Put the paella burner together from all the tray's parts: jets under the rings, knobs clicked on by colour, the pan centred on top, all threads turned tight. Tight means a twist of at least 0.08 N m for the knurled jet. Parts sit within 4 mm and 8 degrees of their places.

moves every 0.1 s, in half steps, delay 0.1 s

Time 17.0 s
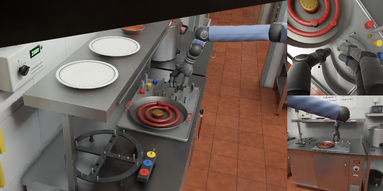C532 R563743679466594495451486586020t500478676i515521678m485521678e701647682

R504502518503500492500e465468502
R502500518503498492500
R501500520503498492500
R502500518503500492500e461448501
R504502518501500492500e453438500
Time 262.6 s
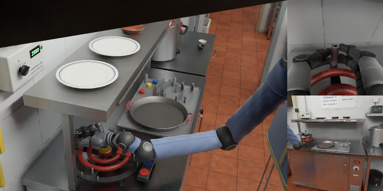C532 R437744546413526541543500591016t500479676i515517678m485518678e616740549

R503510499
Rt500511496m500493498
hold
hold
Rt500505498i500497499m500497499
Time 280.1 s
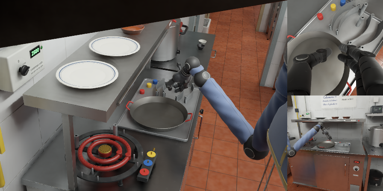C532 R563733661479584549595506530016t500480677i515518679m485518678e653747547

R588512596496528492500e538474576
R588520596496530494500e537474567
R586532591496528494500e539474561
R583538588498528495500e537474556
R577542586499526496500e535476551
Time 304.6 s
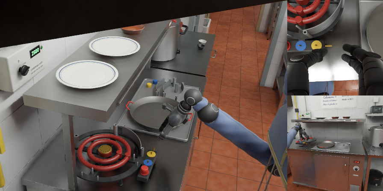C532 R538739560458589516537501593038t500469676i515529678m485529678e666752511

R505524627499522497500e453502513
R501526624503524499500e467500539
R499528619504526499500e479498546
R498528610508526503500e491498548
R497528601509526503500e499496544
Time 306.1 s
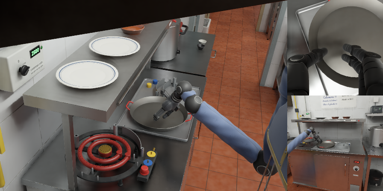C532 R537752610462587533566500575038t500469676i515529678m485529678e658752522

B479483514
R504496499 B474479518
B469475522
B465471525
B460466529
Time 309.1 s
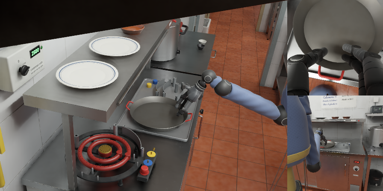C532 R566752627450586506512500599038t500469676i515529678m485529678e715752622

hold
hold
hold
hold
hold
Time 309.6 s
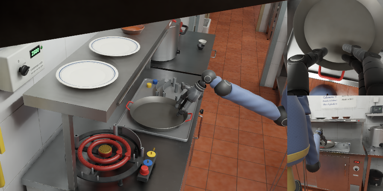C532 R566752627450586506512500599038t500469676i515529678m485529678e715752621

R488492527504508495500e469494538
R472486560506514489500
R460484587504518489500
R455484594498520489500
R453484600497520490500
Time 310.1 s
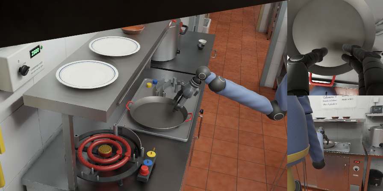C532 R559751641457589513522496597038t500469676i515529678m485529678e702749635

R453482606497520490500
R454484609496522492500
R453482611498522493500
R452484614498522493500
R450486614498522495500
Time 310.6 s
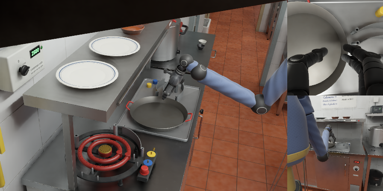C532 R546747669468593517540497591038t500469676i515529678m485529678e681742643

R451490610498522495500
R453490611498522495500
R455494611498522495500
R456498608497522497500
R462508603497522497500
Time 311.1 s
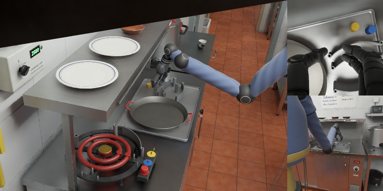C532 R532747700477596518558498582038t500469676i515529678m485529678e661731653

R469516597499520497500
R475524585498518499500
R483526568497516501500
R492516540
hold
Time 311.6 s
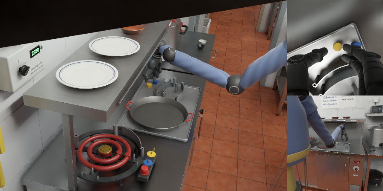C532 R524753722482597517571500571038t500469676i515529678m485529678e649722657

hold
R505496498
hold
hold
hold
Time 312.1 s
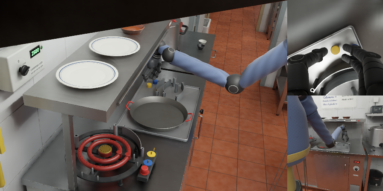C532 R524753723482597518571500571038t500469676i515529678m485529678e650723657

R504496499
hold
hold
hold
R503520497
R504542495
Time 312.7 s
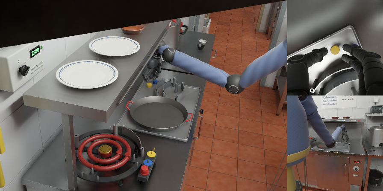C532 R525753723482597518570500571038t500469676i515529678m485529678e650723656

R504550495
R503542499
R503522499
hold
R504498499
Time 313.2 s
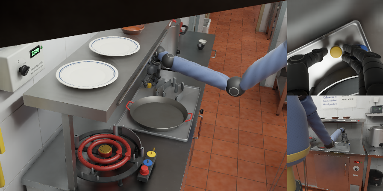C532 R524764722482597518570500571038t500469676i515529678m485529678e651725653

hold
Rt500504500i500496500m500497500
R503498499t500505500i500495500m500496500
Ri500495500
Rt500505500i500495500m500496500
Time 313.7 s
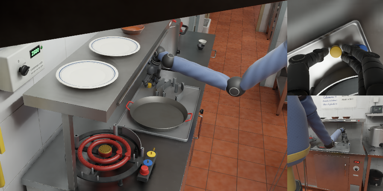C532 R525764722482597518570500571030t500473676i515525678m485526678e651725653

Rt500505500i500495500m500496500
Rt500505500i500495500
Rt500499500i500500499m500496501
Rt500501499i500498499m500501500
Rt500513495i500489496m500492497
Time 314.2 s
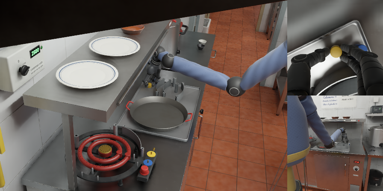C532 R525764722482597518570500571027t500474677i515524678m485524678e651725653

Rt500526489i500480493m500483494
R499496496t500534484i500473489m500476491
R487486476498492499500i500473489
R477474453498482499500t500529487i500474490m500478492
R477464428498476499500t500523490i500478492m500482494
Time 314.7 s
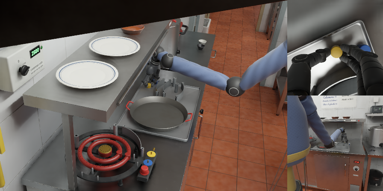C532 R522762718481597517566500575021t500479676i515522678m485522677e649725651

R487460408498474499500t500521491i500480493m500484494
R496460394497474501500t500523490i500479492m500482494
R501462386497474501500t500526488i500476491m500480493
R504466378497474501500t500529486i500474489m500477491
R504468378497474501500t500530485i500473489m500476491e507520445
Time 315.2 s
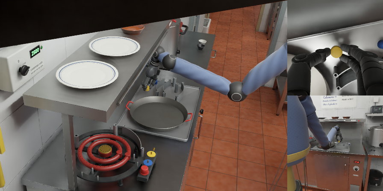C532 R520753689478597511546500589021t500478676i515522678m485522677e652730642

R506474374497474501500e509520440
R507476370497474501500
R508480369497476501500
R508484369497476501500
R508486367497476501500
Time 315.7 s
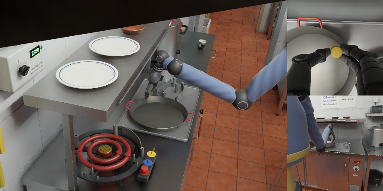C532 R521748659475597506527501596021t500478676i515522678m485522677e656734631

R506486368499476502500
R506486366499474502500
R506486366497474501500
R506488366497476501500
R506488366498476499500
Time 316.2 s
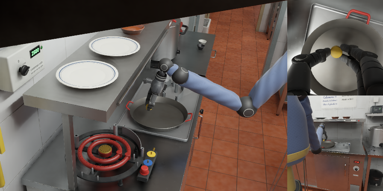C532 R523745619473596499503502600021t500478676i515522678m485522677e659738616

R506488366500476500500t500527487i500475490m500479491
R505486363499476502500t500530485i500473489m500476490
R506488366497476501500t500527487i500475490m500479491e493496431
R506488366498476499500t500530485i500473489m500477490e490494428
R506488366498476499500t500528487i500475490m500478492
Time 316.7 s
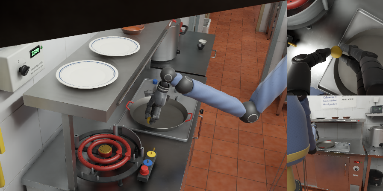C532 R524743583474596494481501598021t500478676i515522678m485522677e658738602

R506488368498476499500t500523490i500479492m500482493
R506490372497478501500t500526488i500477491m500480492
R505492376497478501500
R506496385500478500500
R505504393500478500500
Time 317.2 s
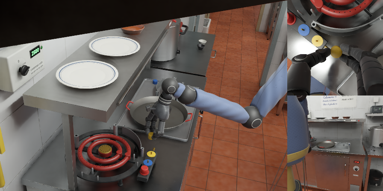C532 R525742550476596489461501592021t500478676i515522678m485522677e656735588

R504520420500480500500t500523490i500479492m500483493
R502530448502482501500t500522491m500483494
R503522475t500524490i500478492m500481493
Rm500482493
Rt500522491i500481493m500484494
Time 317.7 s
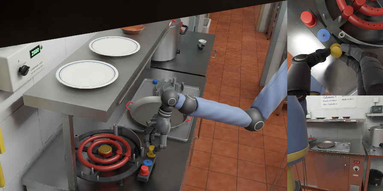C532 R525747537478597487450500587022t500478676i515522678m485522677e656734582

hold
R503496499497500501500
R503494499492500510500
R502494501486500516500
R504502501489500513500t500523490i500479492m500482493
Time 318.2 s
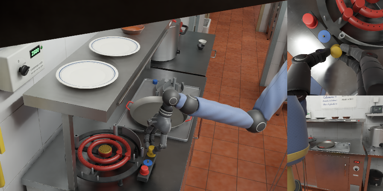C532 R525747537473595483450501587022t500478676i515522678m485522677e658735581

R503510499
R502516501i500480493m500483494
R502520501t500522491i500481493m500484494
R502530501t500525489i500478492m500482494
R502540501t500529486i500476491m500480493
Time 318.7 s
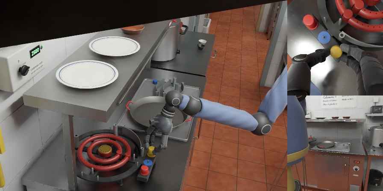C532 R525748537469593480450502587022t500477676i515522678m485521676e664737578

R504548501t500532484i500474489m500479492
R501528496t500530485i500476490m500480493
R503530497500500500500i500475490
R503526497t500532485i500474490m500479494
R503514497
